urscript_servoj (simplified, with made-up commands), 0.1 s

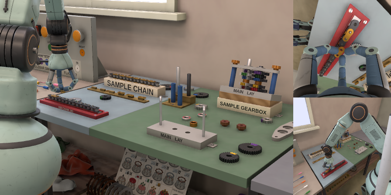R joints -37 30 111 -10 33 44, 350 281 57, 0 0 -100, 100 1 0, 15, tips 0 -19 133, 13 8 132, -12 7 131. Torso joints 258. Base. Camera -635 -969 480, 73 62 -28, 64 -77 -1
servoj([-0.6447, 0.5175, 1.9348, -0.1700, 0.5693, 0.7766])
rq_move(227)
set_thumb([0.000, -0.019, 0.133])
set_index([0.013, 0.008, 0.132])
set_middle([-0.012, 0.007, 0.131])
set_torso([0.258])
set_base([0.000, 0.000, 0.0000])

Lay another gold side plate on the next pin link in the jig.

servoj([-0.6454, 0.5436, 1.9292, -0.1757, 0.5494, 0.7838])
rq_move(253)
set_thumb([0.000, -0.011, 0.128])
set_index([0.007, 0.000, 0.126])
set_middle([-0.012, 0.004, 0.131])
set_base([0.000, 0.000, 0.0001])
